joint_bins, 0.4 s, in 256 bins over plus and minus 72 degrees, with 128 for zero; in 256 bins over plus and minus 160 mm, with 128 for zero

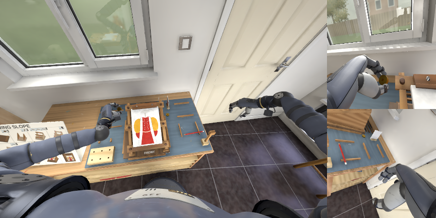R joints 53 58 -61 62 109 -59 -66, 581 -415 988, 0 0 -100, 59 81 0, 49, tips 15 15 124, 23 79 126, 6 79 125, -10 40 67, -21 39 60. L joints 15 67 -56 116 -33 -58 139, 519 337 1007, 67 -18 -72, -65 -61 -46, 20, tips 14 -28 124, 24 -63 125, 6 -63 125, -10 -43 56, -22 -41 51. Torso joints 853. Base. Head 6 52. Camera 124 8 1557, 61 6 -79, 11 -99 0

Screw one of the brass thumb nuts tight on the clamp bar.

128 128 128 128 128 128 128 131 128 128 128 128 128 128 128 128 128 128 128 128 128 128 128 142 92 126 136 136 71 95 14 129 129 128 128 128 128 128 128 128 128 128 128 128 128 128 130 128 128 128 128 128
